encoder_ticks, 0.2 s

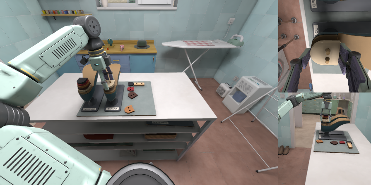R joints -76 111 70 93 60 106 -118, 658 174 1040, -2 -11 -99, 100 2 -3, 60. Torso joints 605. Camera 240 2 1342, 75 2 -66, 2 -100 0
1189,3312,2848,3105,2736,3251,708,60,605

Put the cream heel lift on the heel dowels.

1189,3312,2848,3105,2736,3252,708,70,605
